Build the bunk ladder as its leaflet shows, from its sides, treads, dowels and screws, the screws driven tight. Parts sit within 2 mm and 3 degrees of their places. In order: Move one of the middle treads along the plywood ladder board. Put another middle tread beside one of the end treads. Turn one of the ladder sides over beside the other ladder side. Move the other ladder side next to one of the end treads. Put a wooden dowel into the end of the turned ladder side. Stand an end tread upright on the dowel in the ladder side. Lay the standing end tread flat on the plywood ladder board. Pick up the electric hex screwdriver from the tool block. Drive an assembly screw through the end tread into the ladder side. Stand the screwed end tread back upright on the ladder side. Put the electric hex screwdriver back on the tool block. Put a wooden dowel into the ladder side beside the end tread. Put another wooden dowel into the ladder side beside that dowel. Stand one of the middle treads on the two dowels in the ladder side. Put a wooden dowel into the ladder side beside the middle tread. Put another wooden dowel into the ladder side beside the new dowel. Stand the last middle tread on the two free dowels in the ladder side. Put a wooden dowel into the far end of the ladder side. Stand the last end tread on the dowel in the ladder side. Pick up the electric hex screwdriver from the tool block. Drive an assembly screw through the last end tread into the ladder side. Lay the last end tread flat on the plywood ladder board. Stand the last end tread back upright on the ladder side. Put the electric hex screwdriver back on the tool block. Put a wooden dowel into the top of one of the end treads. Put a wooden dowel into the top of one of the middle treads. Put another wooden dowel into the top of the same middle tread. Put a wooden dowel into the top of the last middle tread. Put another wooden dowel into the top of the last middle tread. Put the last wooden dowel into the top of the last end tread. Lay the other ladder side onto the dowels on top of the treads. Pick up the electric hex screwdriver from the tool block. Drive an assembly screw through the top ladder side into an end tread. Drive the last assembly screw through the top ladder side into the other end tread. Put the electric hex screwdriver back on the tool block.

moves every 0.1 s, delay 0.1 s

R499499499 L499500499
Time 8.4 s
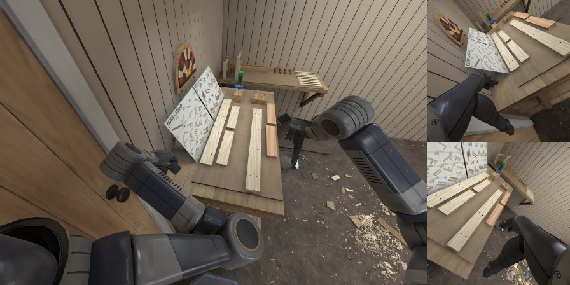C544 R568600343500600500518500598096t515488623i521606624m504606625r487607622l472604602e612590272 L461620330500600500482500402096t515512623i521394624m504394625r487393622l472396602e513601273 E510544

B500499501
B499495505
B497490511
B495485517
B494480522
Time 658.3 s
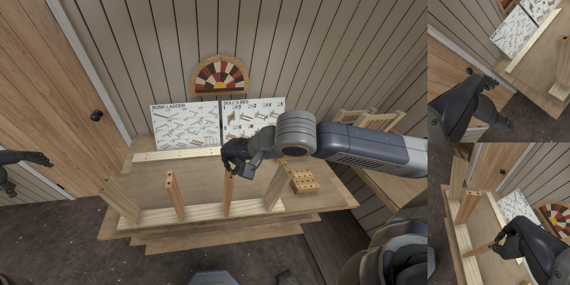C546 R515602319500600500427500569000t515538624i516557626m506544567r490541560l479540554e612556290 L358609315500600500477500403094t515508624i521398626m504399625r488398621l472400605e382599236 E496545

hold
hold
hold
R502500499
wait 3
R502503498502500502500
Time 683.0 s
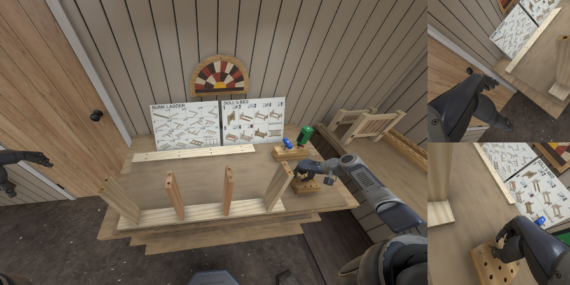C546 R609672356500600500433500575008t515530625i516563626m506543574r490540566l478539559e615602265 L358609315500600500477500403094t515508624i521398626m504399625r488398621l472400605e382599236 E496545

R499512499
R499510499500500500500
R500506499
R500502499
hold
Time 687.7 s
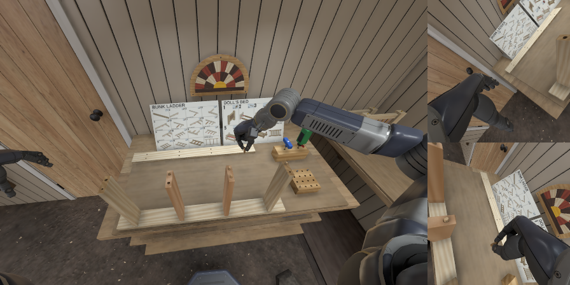C546 R526611350515599496427514567000t515537625i516555626m506545564r490542557l478541552e605556298 L358609315500600500477500403094t515508624i521398626m504399625r488398621l472400605e382599236 E496545

R456484478503500500500e472482520
R457484477503500500500
R457486474503500501500
R457488473503501502500
R458490471502501503500e467488515
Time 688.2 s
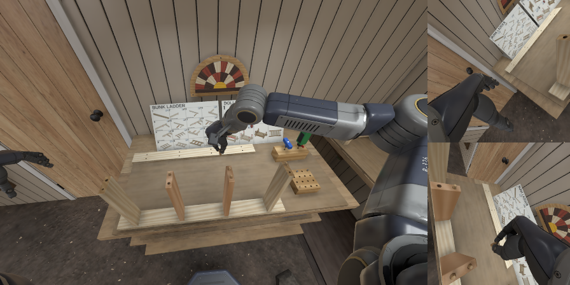C546 R502603339516599502427510568000t515537625i516555626m506545564r490542557l478541552e589548308 L358609315500600500477500403094t515508624i521398626m504399625r488398621l472400605e382599236 E496545

R458492470501500504500e465490514
R459493469500500505500e465494513
R459495468499500506500e465498512
R460497468499500507500e464500510
R464501471498501507500e466502508
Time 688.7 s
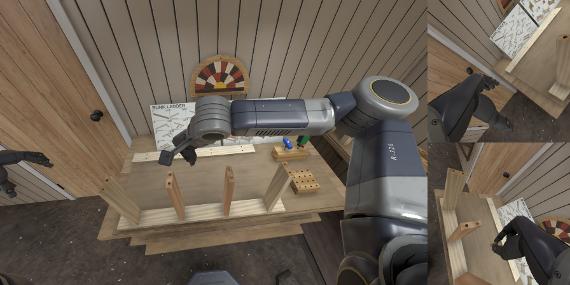C546 R478599322507600503427503568000t515537625i516555626m506545564r490542557l478541552e570544315 L358609315500600500477500403094t515508624i521398626m504399625r488398621l472400605e382599236 E496545

R471504476498501506500e472504506
R481506483498500504500e480505504
R492506491
R498504497
R501502498t502508497
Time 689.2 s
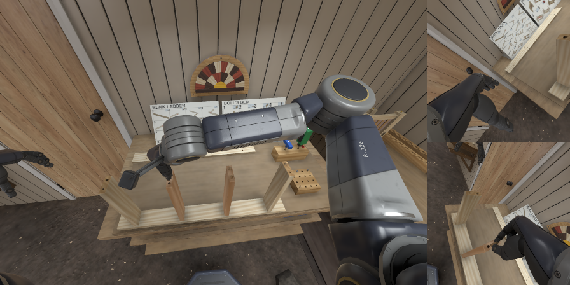C546 R466602313501600500427500569000t515537625i516555626m506545564r490542557l478541552e562546317 L358609315500600500477500403094t515508624i521398626m504399625r488398621l472400605e383599236 E496545

hold
hold
hold
hold
hold
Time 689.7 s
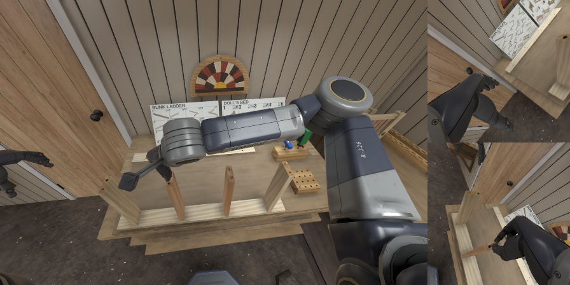C546 R466602313500600500427500569000t516537624i516556626m506545564r490542557l478541552e561546317 L358609315500600500477500403094t515508624i521398626m504399625r488398621l472400605e382599236 E496545

R503499499
hold
hold
hold
R502503500502500502500
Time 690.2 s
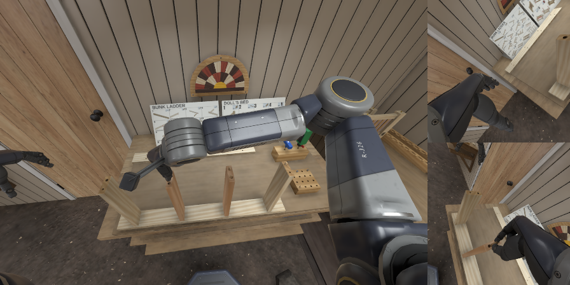C546 R466602313500600500427500569000t516537624i516556626m506545564r490542557l478541552e562546317 L358609315500600500477500403094t515508624i521398626m504399625r488398621l472400605e382599236 E496545

R503506500504500503500
R504506499
R502505498
R501504498
R501504498
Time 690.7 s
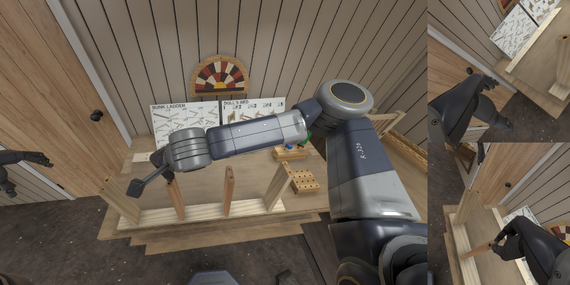C546 R467605313498600503427496568000t516537624i516556626m506545564r490542557l478541552e563548317 L358609315500600500477500403094t515508624i521398626m504399625r488398621l472400605e382599236 E496545

hold
hold
hold
Rt500504499i500496499
Rt499500500i500499500
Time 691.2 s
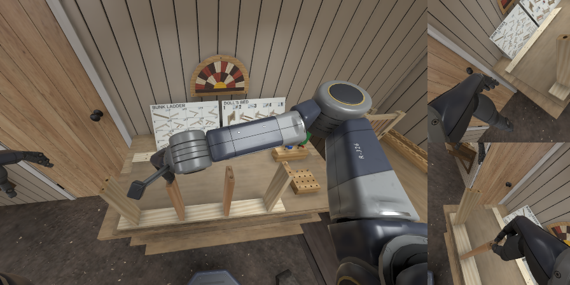C546 R467606313498600503427496568000t516537624i516556626m506545564r490542557l478541552e563548317 L358609315500600500477500403094t515508624i521398626m504399625r488398621l472400605e382599236 E496545

Rt500498500i500501500
Rt500497500i500502500
Rt501496500i500504500
Rt500494500i499507499m500500502r500500502l500500502
Rt500496500m500499505r500500504l501498503
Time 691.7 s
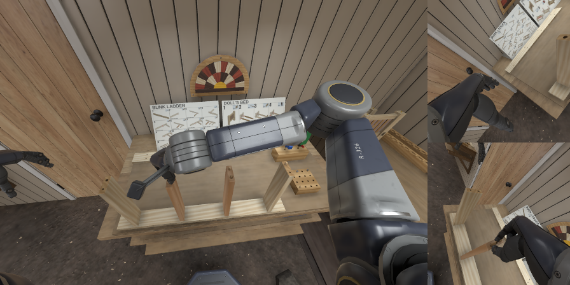C546 R467606313498600503427496568005t516533624i516560626m506545564r490542557l478541552e563548317 L358609315500600500477500403094t515508624i521398626m504399625r488398621l472400605e382599236 E496545

Rm500500504r500499503l501498505
Ri500501500m500499506r500497504
Rm500499505r500498504l500500504
hold
Rm500500502l500500502
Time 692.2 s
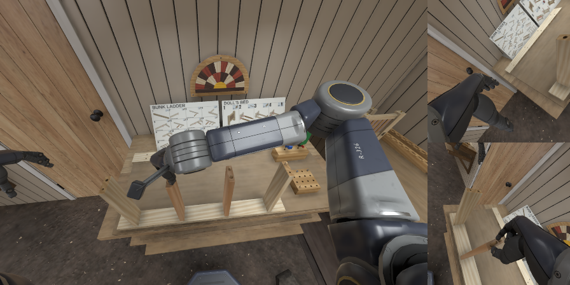C546 R467606313498600503427496568008t515530624i516564625m506543573r490539564l479539559e563548317 L358609315500600500477500403094t515508624i521398626m504399625r488398621l472400605e382599236 E496545

Rm500500502r500500502
Rr500501502
R501498499
R501494499
R501492499499500500500
R501491500497500498500
R499493501
